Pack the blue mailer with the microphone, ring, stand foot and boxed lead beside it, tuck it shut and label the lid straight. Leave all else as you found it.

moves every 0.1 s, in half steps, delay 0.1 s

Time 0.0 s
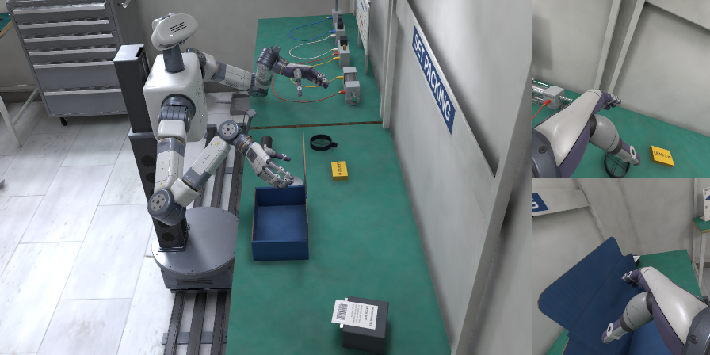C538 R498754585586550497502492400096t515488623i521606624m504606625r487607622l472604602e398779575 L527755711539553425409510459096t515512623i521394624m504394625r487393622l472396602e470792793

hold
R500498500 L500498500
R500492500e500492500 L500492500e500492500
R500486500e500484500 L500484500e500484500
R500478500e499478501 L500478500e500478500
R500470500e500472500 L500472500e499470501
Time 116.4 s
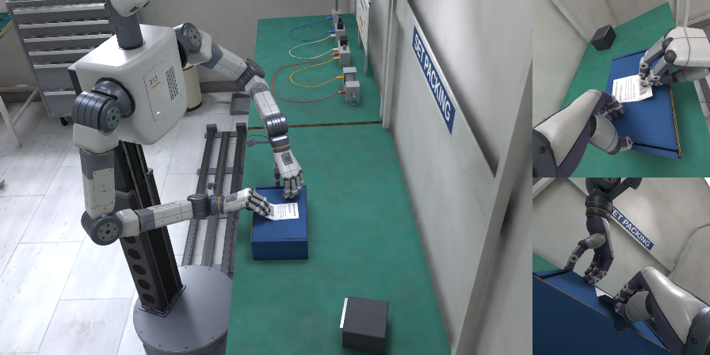C538 R479786576582557495557418497000t513538624i521548625m503550625r487548621l473549609e361754533 L492787599486599504454490588045t515483624i521424626m504423625r488422622l472421609e467729698

R516462495500490500500e503494478
R520454495500492500500i500493497e500496488
R524454495t504518493m501496498r499503502e506498496
R530454497
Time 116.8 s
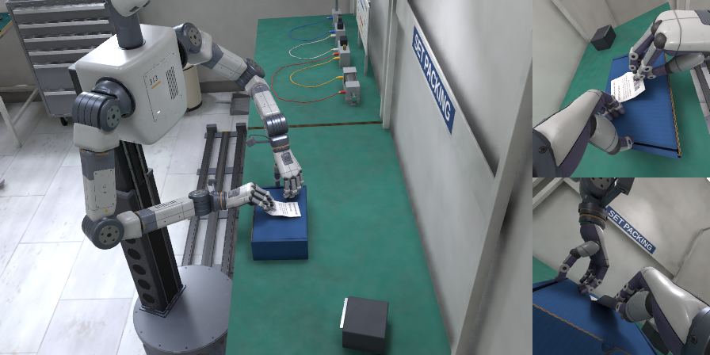C538 R482779576582557499557418500000t513540623i521548625m503552626r489542618l473549609e364753527 L492787599486599504454490588045t515483624i521424626m504422625r488422622l472421609e467729698

R536454499i499494498m501494497r499503502
R540458498
R548462496 Lm499499501
R558460498500508500500
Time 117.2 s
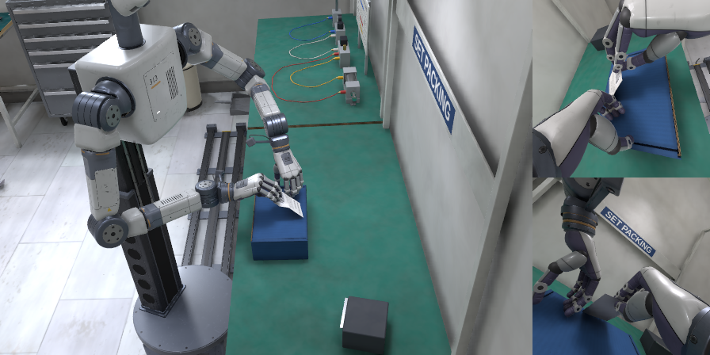C538 R489770575582557499557418500000t514540623i522549625m504552626r488545621l473549609e366754529 L492787599486599504454490588045t515483624i521424626m504422625r488422622l472421609e467729698

R560462496500512500500
R536478499
R512494500500504500500
hold
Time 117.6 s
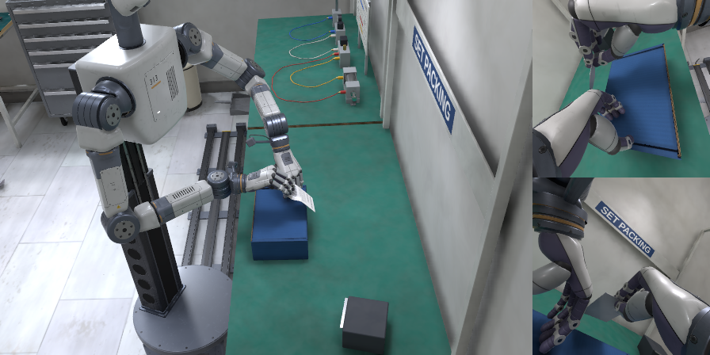C538 R499764574582557495557418497000t514541623i522550625m504552626r488545621l473549609e374756535 L492787599486599504454490588045t515483624i521424626m504423625r488422622l472421609e467729698

hold
R478512503
R454524508500502500500
R444530508t505517494i498491497m501493497r500499500 Lm500499501
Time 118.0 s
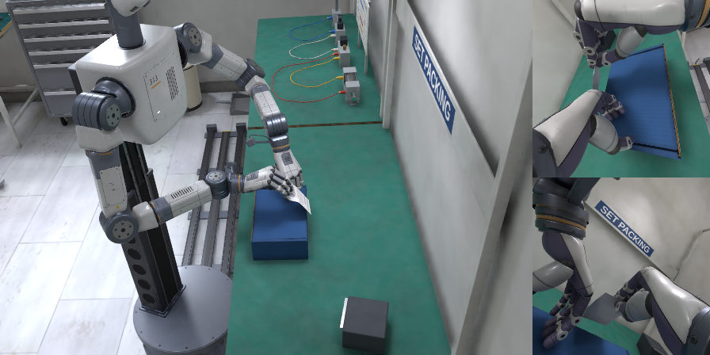C538 R496765575582557494557418496000t514541623i522550625m504552626r488545621l473549609e373756535 L492787599486599504454490588045t515483624i521424626m504423625r488422622l472421609e467729698

R450530508
R456536506
R460540506
R468542503t504516494i499489496m500493496e487496485
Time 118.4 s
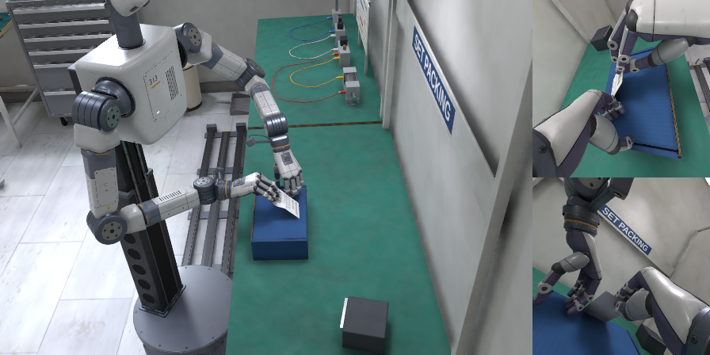C538 R484773576582557493557418495000t515541623i521551626m504552626r488544621l473549609e363755533 L492787599486599504454490588045t515483624i521424626m504423626r488422622l472421609e467729698

R472544503
R480540503 Lm501498500
R482540503
R486538501
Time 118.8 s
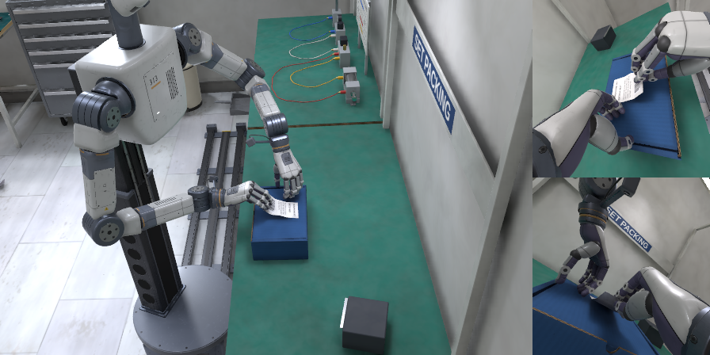C538 R480781577582557494557418495000t515541624i523550626m504552625r488544621l473549609e362754532 L492787599486599504454490588045t515483624i521424626m504423625r488422622l472421609e467729698

R490534500 Lm500499500
R494522500
Ri497490496r501496498
hold
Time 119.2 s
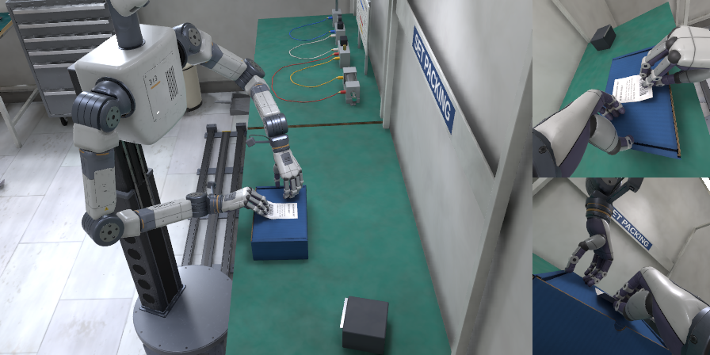C538 R477786577582557493557418496000t515540624i523550626m504552625r487548622l473549609e362754531 L492787599486599504454490588045t515483624i521424626m504423625r488422622l472421609e467729698

hold
Rm501495498r502494497 L502488496500502500500
R504504502500502502500 L505474486500504500500
L510476460m500501500
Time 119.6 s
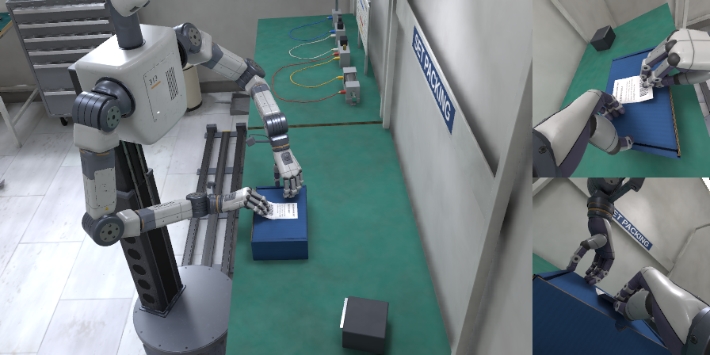C538 R477786577582557493557418496000t515540624i521550625m504551625r487547622l473549609e362754531 L492785598486599504455490588045t515483624i521424626m504422625r488422622l472421609e467729698

R504502504500504500500 L511492435
L511502425
L509506430
L506514454
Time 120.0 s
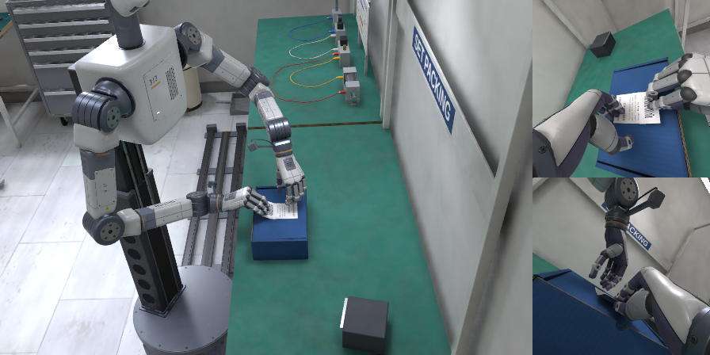C538 R478786577582557492556418495000t514539624i520549625m504551625r487547622l473549609e362755533 L494784584486599505455489589045t515483624i521424626m504423625r488422622l472421609e472734684

R502502502 L503522482
L502522498
Rt504518493r502493496 L500518500
hold
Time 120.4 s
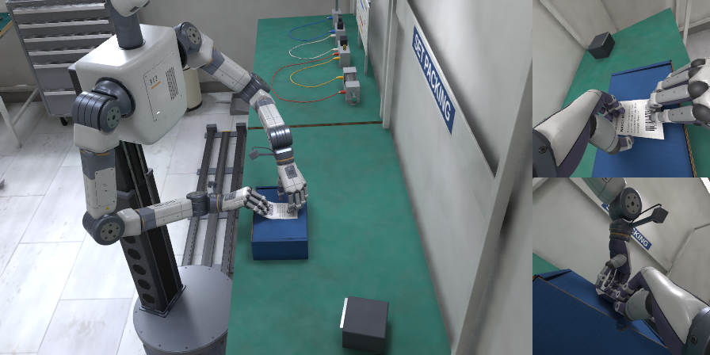C538 R478786578582557492557418495000t515539624i520550625m504551625r487547622l473549609e362754533 L495787581487599504455490589044t515483624i521424626m504424624r488422622l472421609e471735681

hold
Lm499498502
hold
Lm499497502r499500500
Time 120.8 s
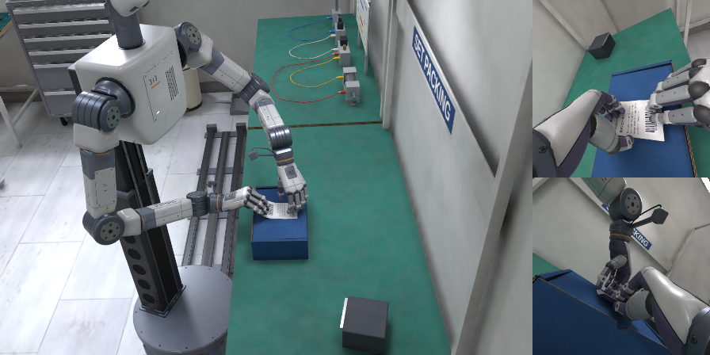C538 R478786578582557492557418495000t515539624i520549625m504551625r488546621l473549609e362755533 L495787581487599504455491589044t515483624i521424626m504425624r488422622l472421609e471735681

Rt502509497i500496499m500498499r501497498 L500510504
R506498500t499500500i500501500m500499500r500500501 Lm500496502
R506496500t500498500i500502501m500502500r500502500l500502500
R506494498t500496500i500506501m500505500r500504500l500505500 Lm500495503
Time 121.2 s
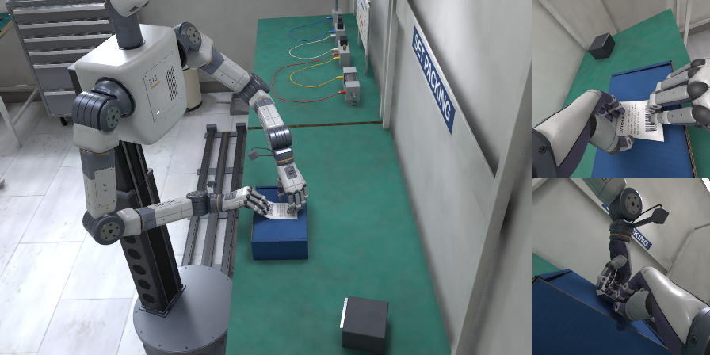C538 R478786578582557492557418495000t515537625i521549625m504550625r488547622l473549609e362755533 L495787580487599504455491589044t515483624i521424626m504425624r487423622l472421609e471735681

R506494498t500491500i500517502m500512500r499515499l500511500 Lr501500500
R506494500t500490499i500515500r500513500l500514500 Lm500494503
R504496500t500491499i500511500r500508500
Rt500494499i500502498r500505500l500506500 Lm500493503
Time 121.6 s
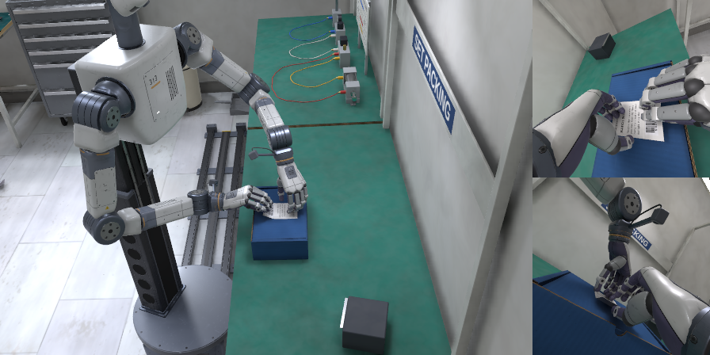C538 R479785577582557492557418495018t515528624i520562626m504561625r487560621l473561609e362755533 L495787580487599504455491589044t515483624i521424626m504425625r488423622l472421609e471735681

Rr500503500
Rt500499500 Lm499492503
hold
Rt500501500 Lm499491502
Rt500502500
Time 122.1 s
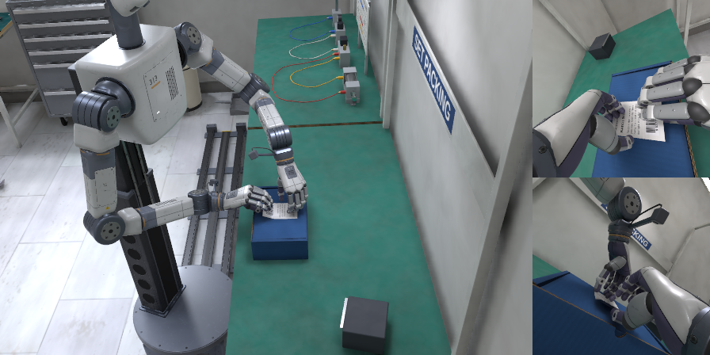C538 R479785577582557492557418495022t515525624i520563625m504563625r487563621l473565609e363755533 L495787581487599503455491589044t515483624i521424626m504425625r488423622l472421609e471735681

Lm500490502
Rt500502501
Rt500502501
R502500500 Lm499490503
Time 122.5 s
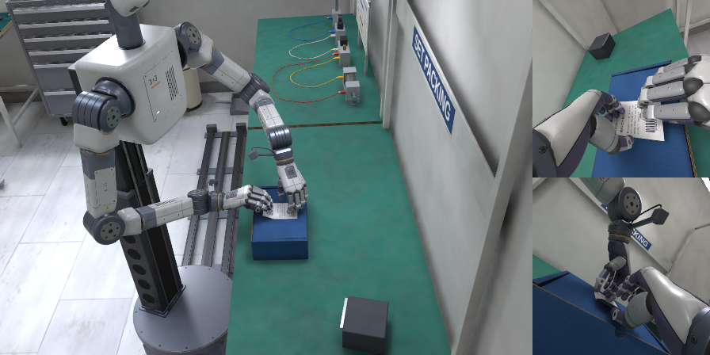C538 R479785577582557492557418495021t515527624i520563625m504563625r487563621l473565609e363755533 L495787581487599504455491589044t515483624i521424626m504424625r488423622l472421609e471735681

Rt500502500
R502500500 Lm499490503
R498502500
R490502500 Lm500489503
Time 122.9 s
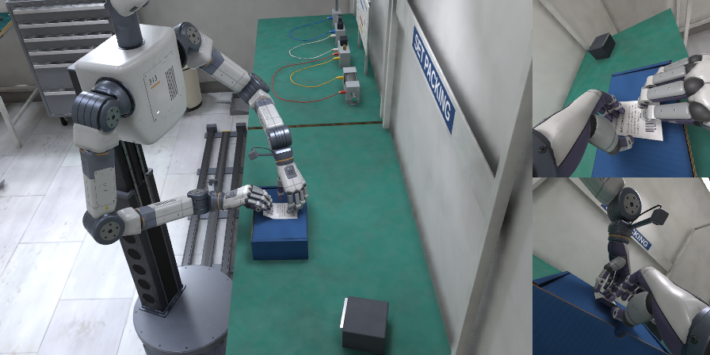C538 R479784578582557492557418495019t515529625i520563625m504563625r487563621l473565609e362755533 L494787581487599504455491589044t515483624i521424626m504424625r488423622l472421609e471735681

R478500501t501501500
R466498501
R462500500t500502500 Lm499488503
R474502499 Lm499488503
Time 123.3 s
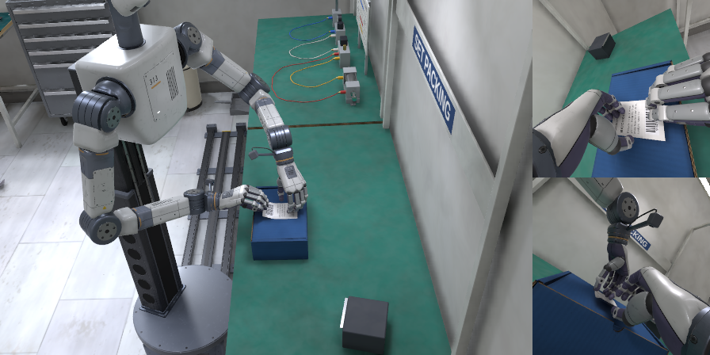C538 R474784578582557492557418495018t515529625i520563625m504563625r487563621l473565609e359754533 L494787581487599504455491589044t515483624i521424626m504424625r488423622l472421609e471735681

L502512502502500504500
hold
hold
Lm500488503
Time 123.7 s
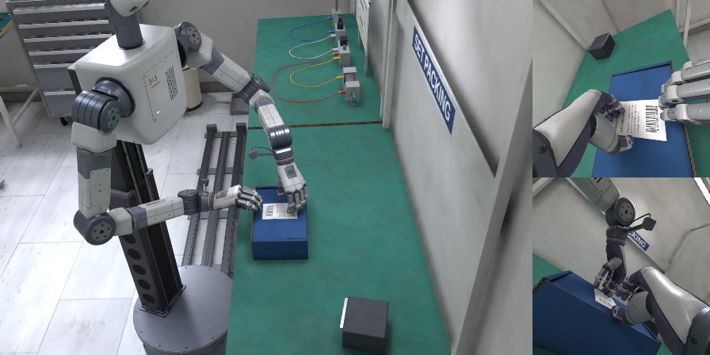C538 R471785578582557492557418495017t515531625i520563625m504563625r487563621l473565609e357753532 L494787581487599503455491589045t515483624i521424626m504424625r488423622l472421609e471735681

hold
Lm500487503
hold
R504502498 Lm499487503
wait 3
R476496497503496516500e469490487
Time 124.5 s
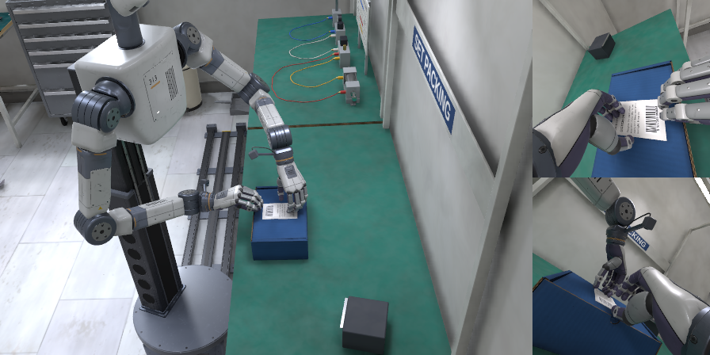C538 R471785578582557492557418495017t515531625i520563625m504563625r487563621l473565609e357753532 L494787581487599504455491589045t515483624i521424626m504424625r488423622l472421609e471735681

R450492496503494532500e439480484 Lm499486503
R444502496503492532500e439478488
R460522500501494524500e464484493
R484552499501496516500e494496498
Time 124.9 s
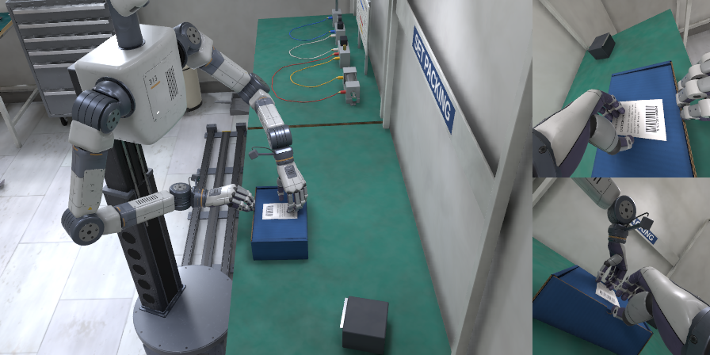C538 R462785578572570496569428496017t515531625i520563625m504563625r487563621l473565609e348750530 L494787581487599504455491589045t515483624i521424626m504423625r488423622l472421609e471735681

R504570498
R514560497 Lm500487503
R516538497 L498512502
R514518497 L484512503
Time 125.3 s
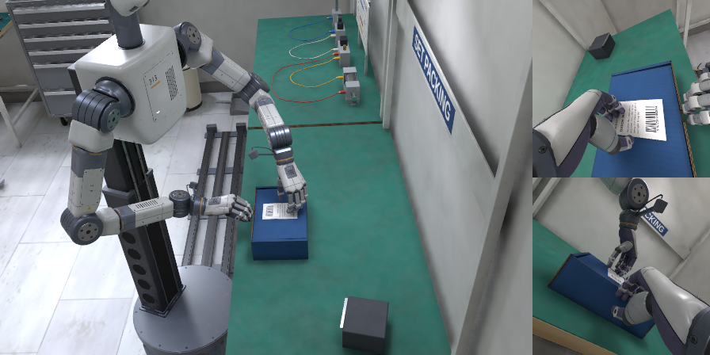C538 R461797578567574497574433497016t515531625i520563625m504562625r487563621l473565609e350751530 L495787581487599503455491589045t515483624i521424626m504423625r488423622l472421609e471735681

L468514501
R508504496m499504502 L458516502m501490502
Rm499505502 L456516504m502494501
Rm499506502 L456516506m502498501
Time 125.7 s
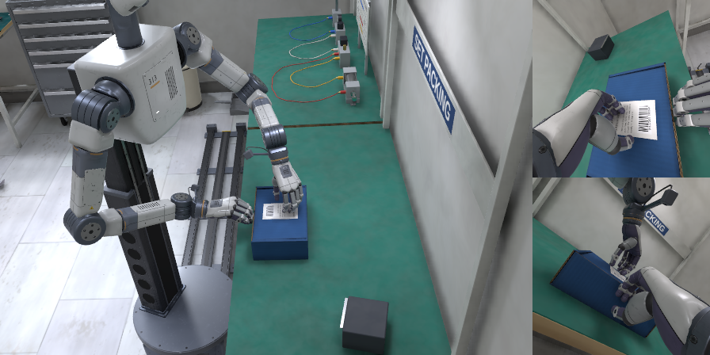C538 R461798578567574497574433497015t515531625i520563625m505559624r487563621l473565609e350751531 L490786581488599503455492589049t515483624i521424626m503414627r488423622l472421609e469736682

Rm499507502 L454516506m502502501
Rm499507503 L456516506m502506501
Rm499508503 L454518506m502509501
Rm499508503 L454518506m502511500
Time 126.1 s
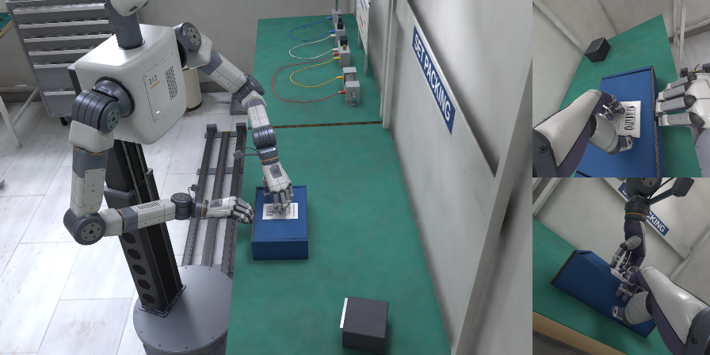C538 R461798578567574497574433497015t515531625i520563625m504560624r487563621l473565609e350751531 L482786581488599502455492589051t515483624i521424626m503411626r488423622l472421609e466738684

Rm499508503 L458514506m501510500
Rm499509503 L472514505m501508500
L488512502m500506500
hold
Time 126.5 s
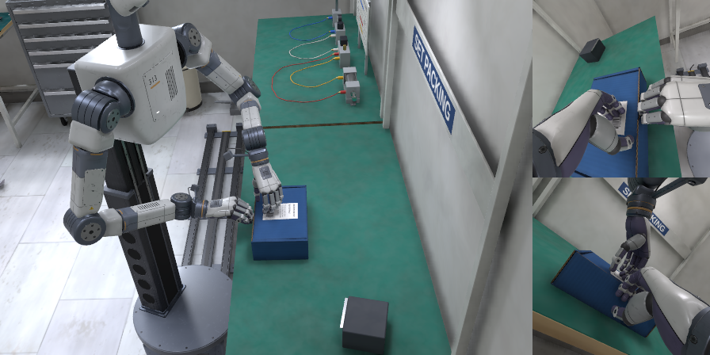C538 R461798578567574497574433497016t515531625i520563625m504561625r487563621l473565609e350751531 L474787582487599503455492589045t515483624i521424626m505423626r488423622l472421609e462740685

Rm499509502
Lm500501500
hold
R500490496t500489500i501512501m500521501r500510500l500510500 L500498504t500507500i500492500m500491501r500493500l501495500
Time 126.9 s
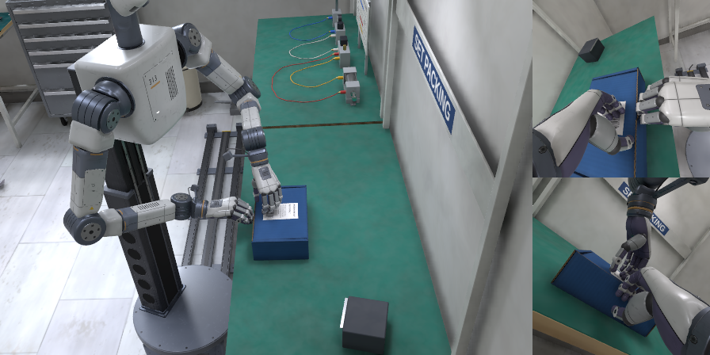C538 R461798578567574497574433497017t515531625i520563625m504562625r487563621l473565609e350751531 L474787582487599503455491589044t515483624i521424626m505426625r488423622l472421609e462740685

R484468495t500486499i501514500m500524500r500514500l500512500 L500478506m500489501
R477450485502498504500m500524499r500511500l500511500 L501460518498496500500m500488501
R481442465506490508500t500494500i500505500m500513499r500506500l499507500 L499452534490492496500t500503500m500496500l500498500
R490438448510484512500t500498500m500496500e483462417 L498454554482486495500l499498500
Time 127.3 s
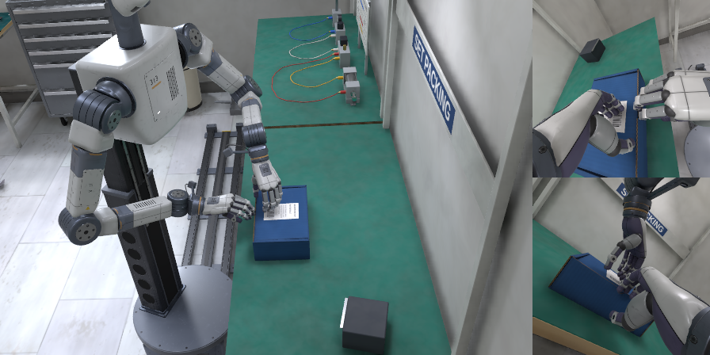C538 R459793576566575498575434497046t515519624i521575625m504585625r487575622l473576610e346749529 L474783583486599503454491589059t515489624i521416626m505416626r488416622l473416609e463739686

R499436438513480513500m500489500 L499456568476482493500m499502499l499498500
R505436432513478515500 L499460574474480493500
R505438432513478515500 L499460574474480493500l500499500
R505438430515478515500m500498500 L499460574474480493500
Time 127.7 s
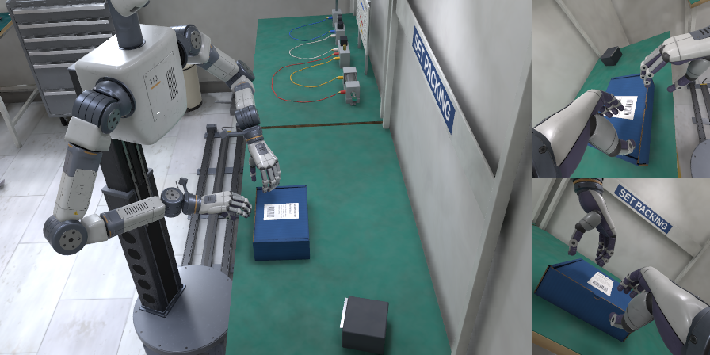C538 R457780565558581512581441502046t515517624i521577626m504579625r487577622l472580610e345739508 L474774596492599486444507583060t515491624i521416626m504416625r488416622l472414609e456731705

R505440432515478515500 L499460574474482493500
R505442436513480515500e544386394 L499460570474482493500e457404582
R506448440513482513500e542384412 L499464566476482493500e465404567
R506456446511484514500 L498470556480484495500e468416551
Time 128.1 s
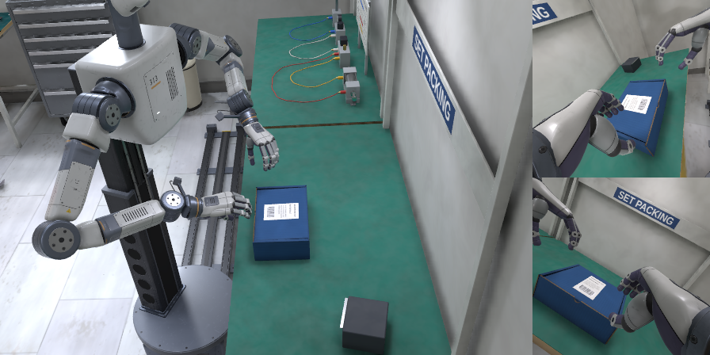C538 R458767551546584528586450511045t515517624i521577626m504577625r487577622l472580610e354718483 L474765611500594467434525571060t515491624i521416626m504416625r488416622l473413609e445713725

R503474466506490510500 L497482534488492496500
R502490488
hold
hold
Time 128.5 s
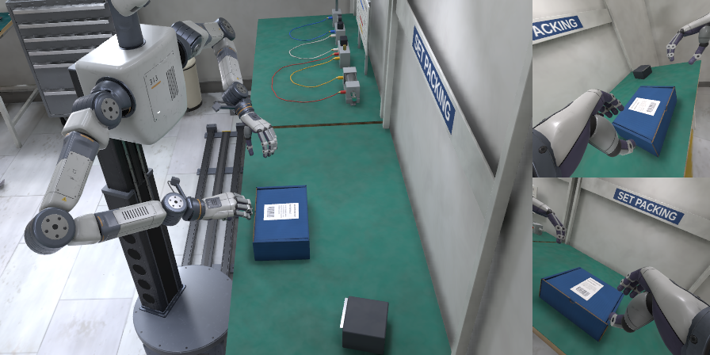C538 R458761544538585536588455515045t515517624i521577626m504577625r487577622l472580610e358704474 L474760618505591458430533564060t515491624i521416626m504416625r488416622l473413609e441702732

hold
hold
hold
R498500502
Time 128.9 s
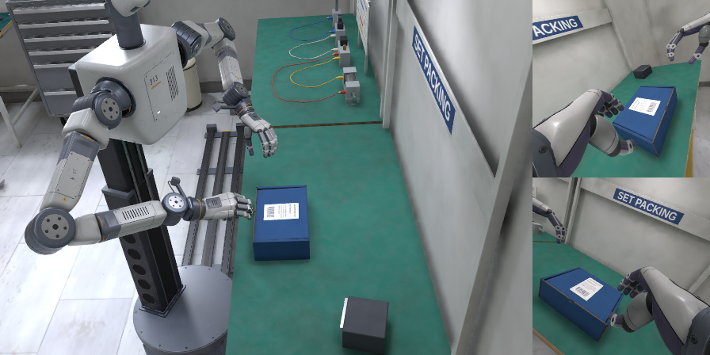C538 R458761544538585536588455515045t515517624i521577626m504577625r487577622l472580610e358704474 L474760618505591458430533564060t515491624i521416626m504416625r488416622l473413609e441702732

hold
hold
hold
hold
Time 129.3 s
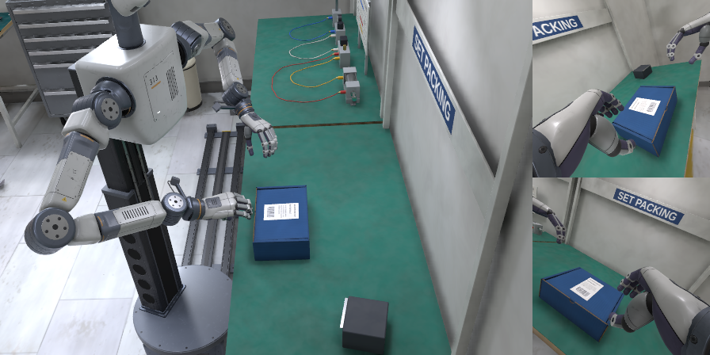C538 R458761544538585536588455515045t515517624i521577626m504577625r487577622l472580610e358704475 L474760618505591458430533564060t515491624i521416626m504416625r488416622l473413609e441702732

hold
hold
hold
hold
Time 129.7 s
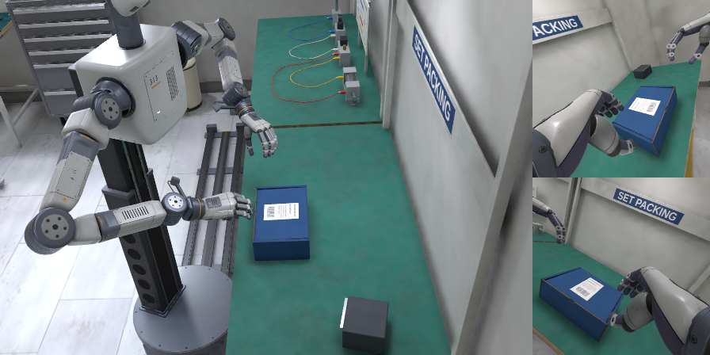C538 R458761544538585536588455515045t515517624i521577626m504577625r487577622l472580610e358704475 L474760618505591458430533564060t515491624i521416626m504416625r488416622l473413609e441702732

hold
hold
hold
hold
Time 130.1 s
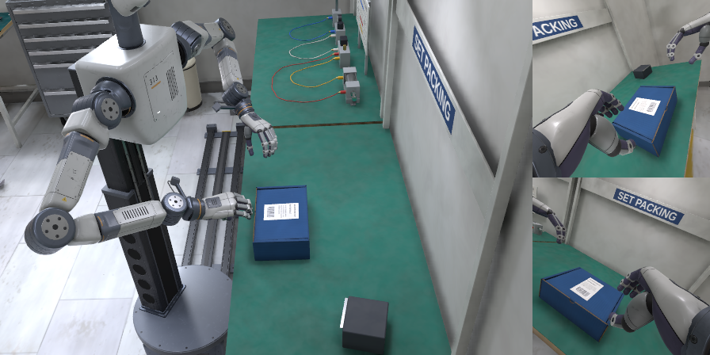C538 R458761544538585536588455515045t515517624i521577626m504577625r487577622l472580610e358704475 L474760618505591458430533564060t515491624i521416626m504416625r488416622l473413609e441702732

done
